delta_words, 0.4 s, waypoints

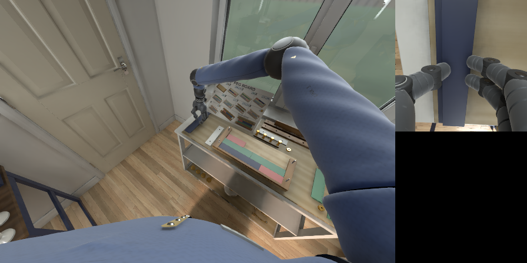R 13 721 729, 0 100 0, 80 0 -61, 22, tips 0 -27 177, 15 17 178, -15 17 178. Base. Camera 1515, 0 76 64, 100 0 0

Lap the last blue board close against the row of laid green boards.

R right 41 up 64 near 32 cw 9 close 15t500512496i500492497m500492497
